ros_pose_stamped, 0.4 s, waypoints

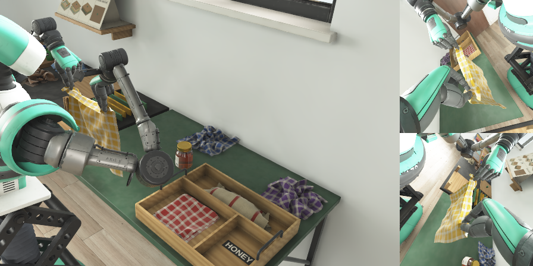R 311 -78 329, 8 -1 -100, 11 99 0, 0, tips 15 41 125, 17 53 126, 7 45 63, -10 43 56, -22 42 51. L 309 134 331, 7 1 -100, -11 99 0, 0, tips 16 -40 123, 17 -55 124, 7 -45 63, -10 -42 56, -22 -42 51. Base. Camera -236 -1032 888, 62 58 -52, 70 -71 5
right_pose: {position: {x: 0.3113, y: -0.0785, z: 0.3287}, orientation: {x: 0.055, y: 0.998, z: -0.003, w: 0.038}}
right_gripper: {position: 0.0000}
right_thumb: {thumb_x: 0.0149, thumb_y: 0.0406, thumb_z: 0.1250}
right_index: {index_x: 0.0165, index_y: 0.0532, index_z: 0.1261}
right_middle: {middle_x: 0.0067, middle_y: 0.0447, middle_z: 0.0627}
right_ring: {ring_x: -0.0100, ring_y: 0.0427, ring_z: 0.0560}
right_little: {little_x: -0.0218, little_y: 0.0419, little_z: 0.0507}
left_pose: {position: {x: 0.3087, y: 0.1341, z: 0.3307}, orientation: {x: -0.054, y: 0.998, z: 0.003, w: 0.036}}
left_gripper: {position: 0.0000}
left_thumb: {thumb_x: 0.0160, thumb_y: -0.0400, thumb_z: 0.1228}
left_index: {index_x: 0.0169, index_y: -0.0548, index_z: 0.1241}
left_middle: {middle_x: 0.0066, middle_y: -0.0449, middle_z: 0.0626}
left_ring: {ring_x: -0.0098, ring_y: -0.0425, ring_z: 0.0561}
left_little: {little_x: -0.0218, little_y: -0.0418, little_z: 0.0512}
base: {forward: 0.0000, left: 0.0000, turn_left: 0.000}

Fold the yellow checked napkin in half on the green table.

right_pose: {position: {x: 0.3113, y: -0.0785, z: 0.3267}, orientation: {x: 0.055, y: 0.998, z: -0.003, w: 0.039}}
right_gripper: {position: 0.0008}
right_thumb: {thumb_x: 0.0167, thumb_y: 0.0608, thumb_z: 0.1166}
right_index: {index_x: 0.0201, index_y: 0.0322, index_z: 0.1173}
right_middle: {middle_x: 0.0067, middle_y: 0.0447, middle_z: 0.0626}
right_ring: {ring_x: -0.0101, ring_y: 0.0429, ring_z: 0.0559}
right_little: {little_x: -0.0215, little_y: 0.0419, little_z: 0.0506}
left_pose: {position: {x: 0.3087, y: 0.1341, z: 0.3287}, orientation: {x: -0.054, y: 0.998, z: 0.003, w: 0.036}}
left_thumb: {thumb_x: 0.0171, thumb_y: -0.0526, thumb_z: 0.1179}
left_index: {index_x: 0.0185, index_y: -0.0431, index_z: 0.1195}
left_middle: {middle_x: 0.0064, middle_y: -0.0440, middle_z: 0.0632}
left_ring: {ring_x: -0.0098, ring_y: -0.0424, ring_z: 0.0559}
left_little: {little_x: -0.0211, little_y: -0.0412, little_z: 0.0514}
